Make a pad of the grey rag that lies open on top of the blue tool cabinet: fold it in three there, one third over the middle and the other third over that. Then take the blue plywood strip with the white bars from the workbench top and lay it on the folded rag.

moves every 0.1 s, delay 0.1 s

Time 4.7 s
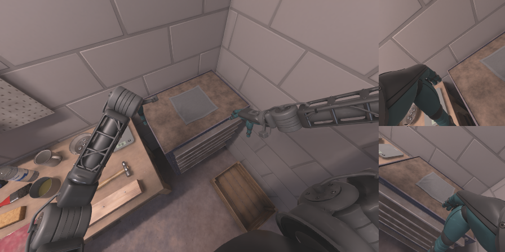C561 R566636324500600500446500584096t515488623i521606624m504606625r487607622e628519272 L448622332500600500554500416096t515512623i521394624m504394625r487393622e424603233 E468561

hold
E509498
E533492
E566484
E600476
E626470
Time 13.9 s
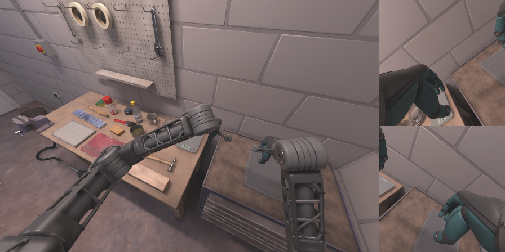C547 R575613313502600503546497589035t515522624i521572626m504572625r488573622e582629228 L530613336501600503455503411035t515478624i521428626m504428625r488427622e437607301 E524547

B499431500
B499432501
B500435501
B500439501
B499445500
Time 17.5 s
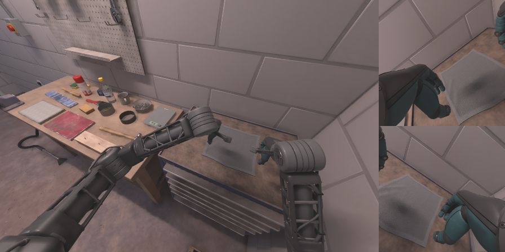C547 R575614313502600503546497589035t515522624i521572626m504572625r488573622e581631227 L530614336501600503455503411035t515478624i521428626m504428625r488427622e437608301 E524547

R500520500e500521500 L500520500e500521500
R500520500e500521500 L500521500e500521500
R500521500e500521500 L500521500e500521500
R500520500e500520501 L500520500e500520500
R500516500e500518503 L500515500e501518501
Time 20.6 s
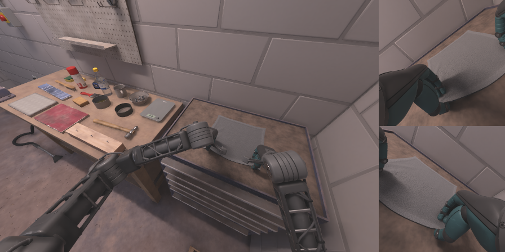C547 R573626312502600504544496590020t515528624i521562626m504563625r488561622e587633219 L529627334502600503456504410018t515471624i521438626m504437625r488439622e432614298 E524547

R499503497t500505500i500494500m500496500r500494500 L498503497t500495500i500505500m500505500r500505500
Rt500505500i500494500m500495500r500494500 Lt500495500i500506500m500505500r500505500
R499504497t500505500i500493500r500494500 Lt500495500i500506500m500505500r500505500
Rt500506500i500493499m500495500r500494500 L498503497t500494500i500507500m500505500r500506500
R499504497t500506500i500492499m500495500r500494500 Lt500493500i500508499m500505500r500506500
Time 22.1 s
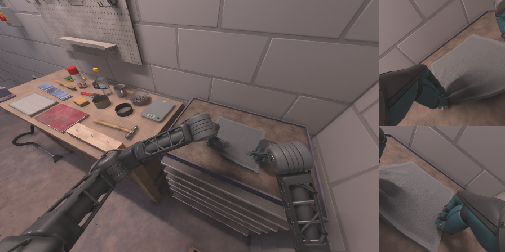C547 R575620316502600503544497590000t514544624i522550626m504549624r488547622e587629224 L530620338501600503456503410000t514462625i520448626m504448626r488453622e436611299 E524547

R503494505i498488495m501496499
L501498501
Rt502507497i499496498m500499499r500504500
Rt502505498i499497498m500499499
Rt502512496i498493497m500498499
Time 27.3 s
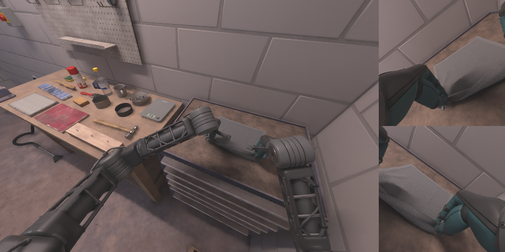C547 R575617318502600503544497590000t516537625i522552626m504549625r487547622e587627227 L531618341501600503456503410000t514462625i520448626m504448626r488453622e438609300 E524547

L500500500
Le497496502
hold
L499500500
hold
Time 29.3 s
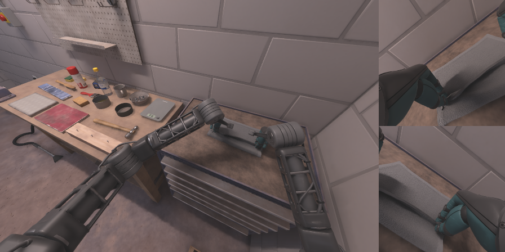C547 R584623334501600501546498589000t516537625i522552626m504549625r487547622e588619233 L539624357501600501454502411000t514462625i520448626m504448626r488453622e447604301 E524547

R502499504t500516494i498493497m501500499r500504500 L502500504t502484494i500508497m500501498r499496500
R503499506t499500498i499506500m500512501r499514501e503494503 L503500506t502500498i501492501m500491499r499486501
R504499507t499487499i499516500m500517500r500522500e505492502 L504499507t501514499i501483500m500481501r500478500
R505500507t499483499i500518499m500520500r500518500e506491503 L505499508t501518500i500482500m500484500r500483500
R505499509t500485500i500515499r501509499e504490504 L505499509t500517500i500485499m500489500r501491499
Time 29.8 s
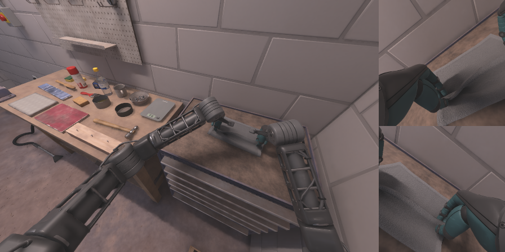C547 R585623337501600501546498589016t515531624i521562626m504562625r487564622e590617234 L540623360501600501454502411017t515468624i521437626m504435626r487436622e449603302 E524547

R506500511t500494500i500506499r500505499e501490506 L505500511t500507500i500494499r501495499
R506498514r500503500 L507498513i500499499
R507498515 L508498515
R509495517500501500500 L509496517500501500500t500499500
R511493518500502500500 L511492519500502500500
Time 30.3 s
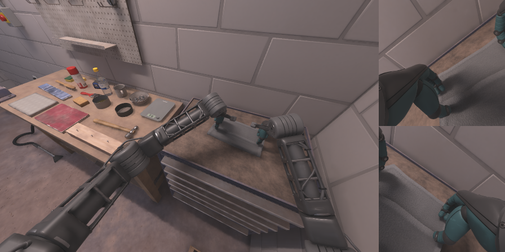C547 R589623343501600501546499589036t515522624i521572625m504572625r487572622e589611238 L544623367501600501454501411036t515479625i521428625m504428626r488428621e454600302 E524547

R511491520500502500500 L512490521500502500500
R513493520 L513493523
R513497519500501500500 L514497523500501500500
R513503517 L514502521
R511507515 L513507519
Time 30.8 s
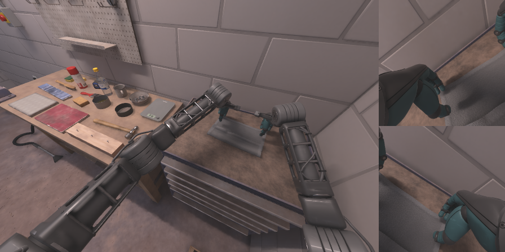C547 R595620354500600500549500587036t515522624i521572625m504572625r487572622e586601245 L550620378500600500451500413035t515478624i521428625m504428626r488428621e467589300 E524547

R508511509 L508512513
R503513504 L503514506e511490495
R501515501 L500515503
R500514501 L499513502
R500508500 L501508500
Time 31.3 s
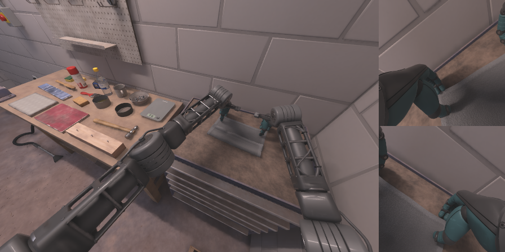C547 R598626357501600500549499587036t515522624i521572625m504572625r487572622e583598247 L553626383500600501451501413035t515478624i521428625m504428626r488428621e479581296 E524547

hold
Rt500502500i500501500r500497500
Rt501506499i500499500m500499500r500496500
Rt501511499i500496500m500498500r500496500 Lt500495500i500504500m500505500r500504500
R499504497t501516497i500493499m500496499 L498503498
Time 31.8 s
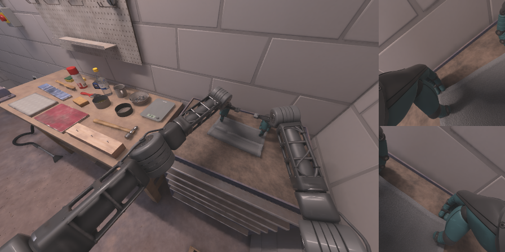C547 R598626358500600500549499587034t515522624i521571625m504571625r487569622e583599247 L554627383500600501451501413035t515478624i521429625m504429625r488428621e479581295 E524547

R499503496t501515497i500492499m500496499r500498500 L497503497t500495500i500504500m500505500r500504500
R498503496t501512497i499493498m500495499r500497500 L497503496t500495500i500504500m500505500r500504500
R498502496i499495499m500496500r500497500 L497503496t500496500i500504500m500505500r500504500
R498501496t500505499i500496499m500496500r500496500 L497503496t500496500i500504500m500505500r500504500
R498501496i500496500m500497500 L496503496t500496500i500504500m500505500r500504500
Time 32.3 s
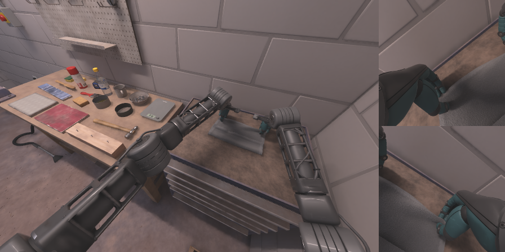C547 R597626356501600501549499587007t516541620i520561623m504564624r487564622e584601246 L553627382501600501451501413018t515470624i521436625m504438625r488436621e474585298 E524547

R498501496t500503500m500497500r500497500 L497503496t500496500i500504500m500505500r500504500
R498501496t500504499i500496499m500497500r500497500 L497503496t500496500i500505500m500505500r500504500
R498501496t500505499i500495499m500496500 L497503496t500496500i500505500m500505500r500504500
R498501496r500498500 L496503496t500496500i500505500m500505500r500504500
R498501496t500506498i500494498m500496499r500498500 L496503496t500496500i500505500m500505500r500504500
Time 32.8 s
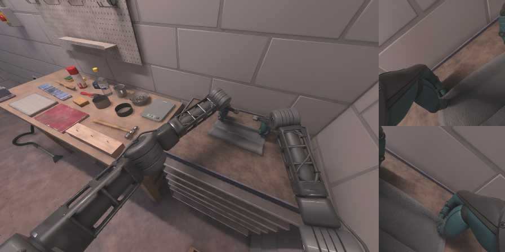C547 R596626355501600501549499587005t516542621i521560624m504562624r487560622e584602245 L552627380501600501451501413005t515464624i521442625m504445625r488442621e471587299 E524547

R498502497i500494498r500498500 Lt500496500i500505500m500505500r500504500
R498502498m500496499 L497503497t500495500i500506500m500506500r500504500
R498501498 Lt500498499i500507499m500502499r500504500
R498500498 L497503497t500498499i500508498r500504500
R499498497t500507498i500494499 L497501497t501488497m500505498r500506500e495498503
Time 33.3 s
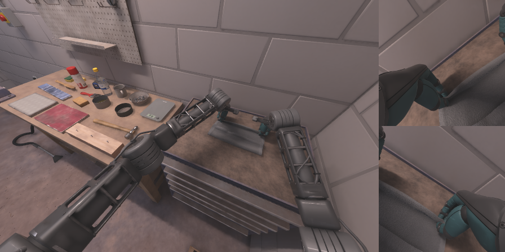C547 R595626354501600501549499587004t517542621i521560624m504560624r487557622e585604244 L551627379501600501451501413003t515465625i522448626m504447626r488448621e469588300 E524547

R498493496 L497496496t502481494i499509496m500507497
R496489494i499493498m501496499r500499500 L495491494t502476492i498512495m500508497
R494485491t500508497i499492498r500498500 L494486490
R493484489 L492484489
R493486490m500496499 L493486489
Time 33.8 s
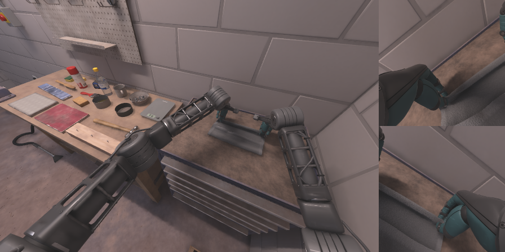C547 R593620350501600501549499587003t517541622i521559625m504560625r487556622e587605243 L549621375500600501451501413000t515463625i521446626m503449626r488453621e462588302 E524547

R495489491t500509497 L494489491
R497494495i500492497m500495498r500499500 L497494495
Rt500510497
L500500500
hold
Ri499491497m500496499r500499500
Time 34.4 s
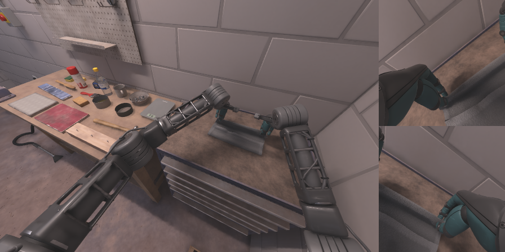C547 R592617347501600500549499587002t517542622i521559625m504558624r487555622e587605242 L547618373500600501451501413000t515463625i521446626m503449626r488453621e459589303 E524547

hold
R498496495t500510496 L498497496
R495491488 L495491489
R491492481 L492492484
R488499477e510513487 L490499481
R488506477501501500500 L490507482500500500500
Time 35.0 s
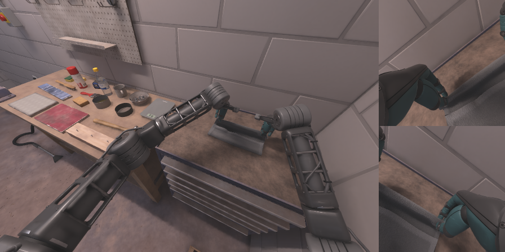C547 R589615342501600501549499587002t517542622i521559625m504557625r487554622e590609239 L545616368501600501451501413000t515463625i521446626m503449626r488453621e453591304 E524547

R489511480 L491511483
R491513484 L492513486
R493513488 L493514488
R495510492 L495511492
R497505496 L498505496
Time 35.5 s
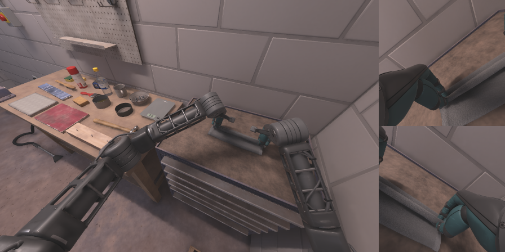C547 R584620333501600502550498587002t517542622i521559625m504557625r487554622e592616232 L541622360501600501451501413000t515463625i521446626m503449626r488453621e446597304 E524547

hold
hold
hold
R499500498t500508497i500492498m500498499r500501500 L498500498t502483494i499510496m501504497r499497501
R498500496t499497500i500500499m500505500r500508501 L497500496t501501498i500493500m501489500r499488502
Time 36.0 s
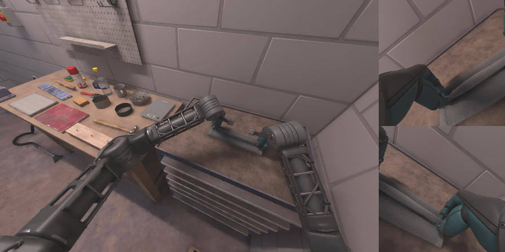C547 R583621332501600502550498587002t517542622i521559625m504557625r487554622e592617232 L540622359501600501451501413000t515463625i521446626m503449626r488453621e446597304 E524547

R497500494t498485502i500509500m500512501r500514500 L497500495t500521500i500476500m501476500r498471502
R496500494t498481502i500513500m500513501 L497500494t500529500i500472499m501475500r500471500
R496500493t499483501m500510500r500509499 L496500492t500525500i500478499r501481499
R495501491t500492500m500504500r500506500 L495500491t500512499m500488499r501490498
R494501489 L494500489r501493499
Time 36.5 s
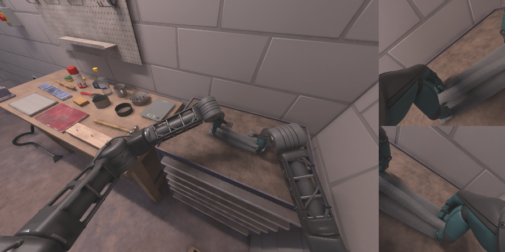C547 R582621329501600502550498587034t515522624i521571625m504571625r487569621e592619230 L538622356501600501451501413054t515489625i521417626m504422626r487421623e442598304 E524547

R493500488 L492500488e487501500
R490497486500499500500r500501500 L487498485
R486494485499498500500 L479494485500499500500
R481488489499497500500 L468488488500498500500
R478482495499496500500 L457481493499496500500
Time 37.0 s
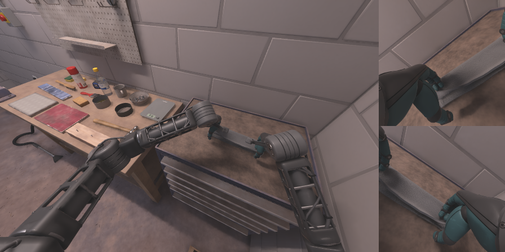C547 R576620322501600501548499588036t515521624i521572625m504572625r487572622e592621228 L531621349501600502452502412060t515491624i521416626m504416625r488415622e432600304 E524547

R477478499499496501500 L451477497499495501500
R479479500499496501500 L452476498499495501500
R483482500499496500500 L461480497
R487487499499497500500e501489508 L471486498499498501500e477491497
R493492500e504491504 L485493499499498501500
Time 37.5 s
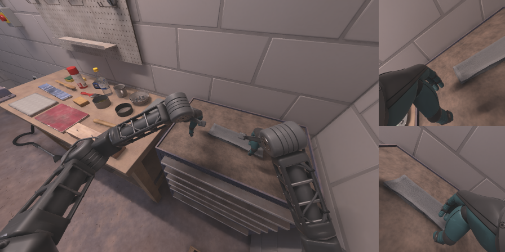C547 R566610321500600500542500591036t515521624i521572625m504572625r487572622e590616234 L508610347500600501458501409060t515491624i521416626m504416625r488415622e415596302 E524547

R499497500500499500500 L495497500
hold
R500501500
hold
hold
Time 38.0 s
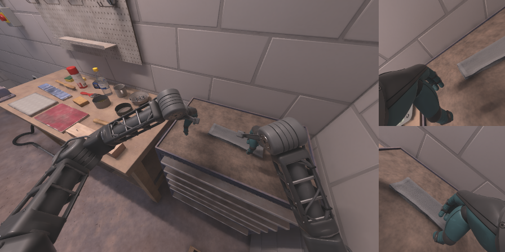C547 R565608321500600500540500592036t515521624i521572625m504572625r487572622e590615235 L505608347500600500460500408060t515491624i521416626m504416625r488415622e414595302 E524547

hold
R499500501
hold
hold
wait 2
R500497500e500497500 L500497500e500497500
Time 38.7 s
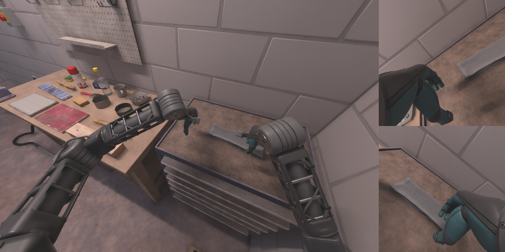C547 R564608321500600500540500591036t515521624i521572625m504572625r487572622e590615235 L505608347500600500460500409060t515491624i521416626m504416625r488415622e414595302 E524547

R500491500e500491500 L500490500e500491500
R500483500e500484500 L500483500e500484500
R500478500e500479500 L500478500e500479500
R500473500e500475501 L500474500e501476501
R500474500e500475501 L500474500e501476501
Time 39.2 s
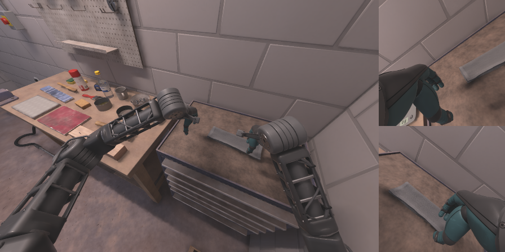C547 R564607321500600500540500592036t515521624i521572625m504572625r487572622e590614235 L505607347500600500460500409060t515491624i521416626m504416625r488415622e414595302 E524547

R501476500e500477501 L500476501e500477500
R500478500e500479500 L500478500e500478500
R500478500e500479500 L500479500e500479500
R500479500e500479500 L500479500e500479500
R500480500e500479500 L500479500e500479500
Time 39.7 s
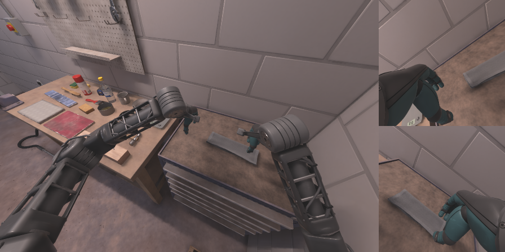C547 R564606321500600500540500592036t515521624i521572625m504572625r487572622e590614236 L505606347500600500460500409060t515491624i521416626m504416625r488415622e415595302 E524547

R500480500e500479499 L500480500e499479500
R500479500e500479499 L500479500e499479500
R500478500e500479500 L500478500e499479500
R500479500e500479500 L500479500e500480500
R500481500e500480499 L500481500e499480500
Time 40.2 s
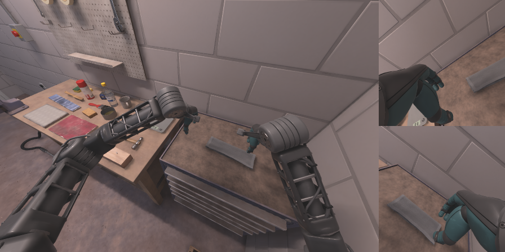C547 R564606321500600500540500591036t515521624i521572625m504572625r487572622e590614236 L505606347500600500460500409060t515491624i521416626m504416625r488415622e415595302 E524547

R500484500e501482498 L500484500e498481499
R500490500e501487497 L500490500e498486499
L500496500
hold
hold
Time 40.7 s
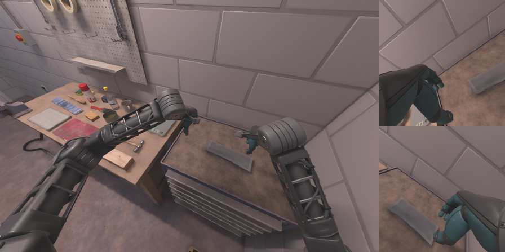C547 R564609321500600500540500591036t515521624i521572625m504572625r487572622e590615235 L505609347500600500460500408060t515491624i521416626m504416625r488415622e414595302 E524547

R500498500
hold
B500501500
B500503500
B500507500
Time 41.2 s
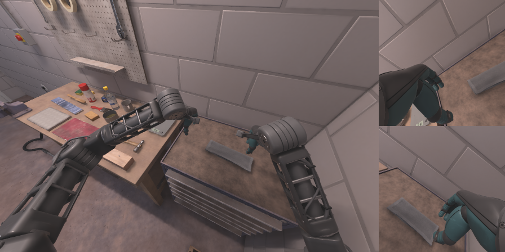C547 R564608321500600500540500591036t515521624i521572625m504572625r487572622e590615235 L505608347500600500460500409060t515491624i521416626m504416625r488415622e414595302 E524547

B500513500
B500518500
B500522500
B500526499
B500531499
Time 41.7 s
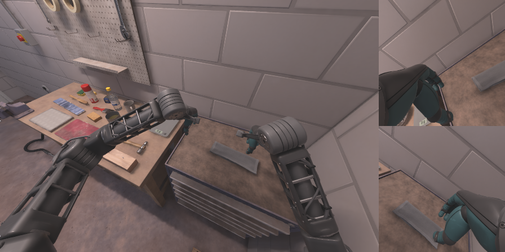C547 R564608321500600500540500591036t515521624i521572625m504572625r487572622e590615235 L506608347500600500460500409060t515491624i521416626m504416625r488415622e414595302 E524547

B500535500
B501539500
B501543500
B500548499
B500551499
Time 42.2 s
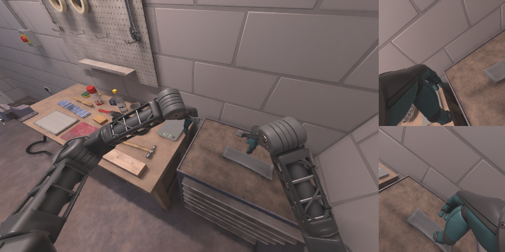C547 R564608321500600500540500591036t515521624i521572625m504572625r487572622e590615235 L506608347500600500460500408060t515491624i521416626m504416625r488415622e414595302 E524547

B501555499
B501558500
B500561500
B500563499
B500566499
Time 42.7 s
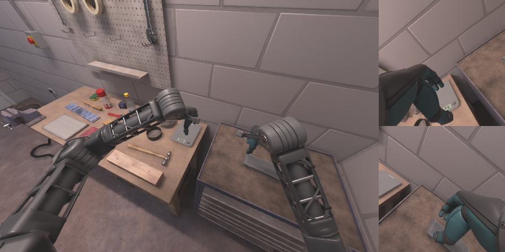C547 R564608321500600500540500591036t515521624i521572625m504572625r487572622e590615235 L505608347500600500460500409060t515491624i521416626m504416625r488415622e414595302 E524547

B500569499
B501571499
B501572499
B500574499
B500575499
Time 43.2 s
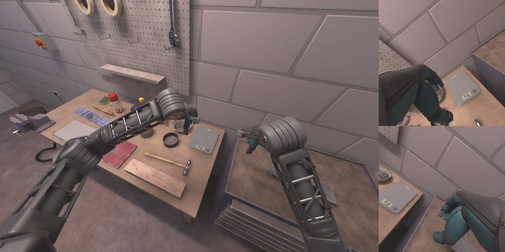C547 R564608321500600500540500591036t515521624i521572625m504572625r487572622e590615235 L506608347500600500460500409060t515491624i521416626m504416625r488415622e414595302 E524547

B500576499
B500577500
B500578500
B500578499
B500577499
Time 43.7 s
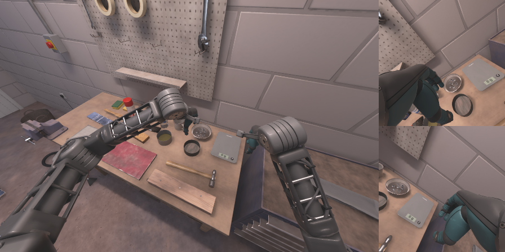C547 R564608321500600500540500591036t515521624i521572625m504572625r487572622e590615235 L505608347500600500460500409060t515491624i521416626m504416625r488415622e414595302 E524547

B500576499
B500575499
B500574499
B500573499
B500572499
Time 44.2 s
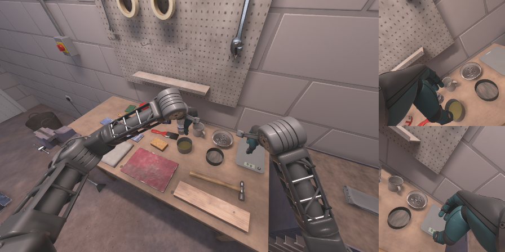C547 R564608321500600500540500591036t515521624i521572625m504572625r487572622e590615235 L505608347500600500460500409060t515491624i521416626m504416625r488415622e414595302 E524547

B500570499
B500567499
B499564500
B499562500
B500559499
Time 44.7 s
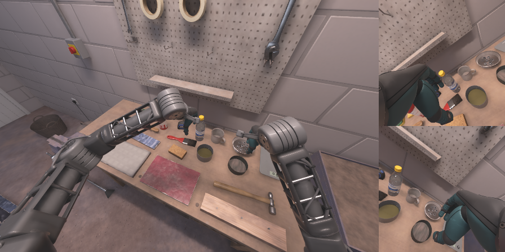C547 R564608321500600500540500591036t515521624i521572625m504572625r487572622e590615235 L505608347500600500460500409060t515491624i521416626m504416625r488415622e414595302 E524547

B500556499
B500552499
B500548500
B499545500
B499541500
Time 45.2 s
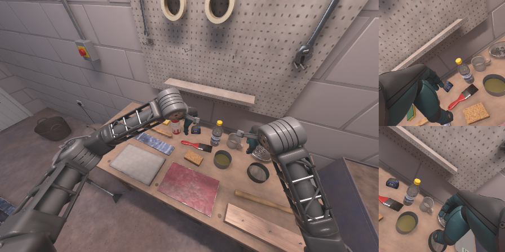C547 R564608321500600500540500591036t515521624i521572625m504572625r487572622e590615235 L505608347500600500460500409060t515491624i521416626m504416625r488415622e414595302 E524547

B500537499
B500532499
B500528500
B500523500
B500519500
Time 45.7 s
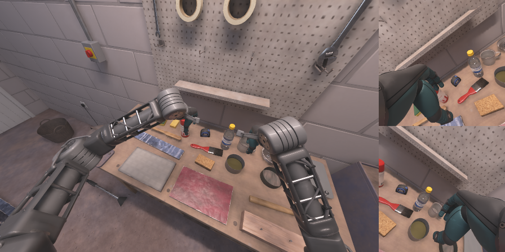C547 R564608321500600500540500591036t515521624i521572625m504572625r487572622e590615235 L505608347500600500460500409060t515491624i521416626m504416625r488415622e414595302 E524547

B500514500
B500509500
hold
hold
hold
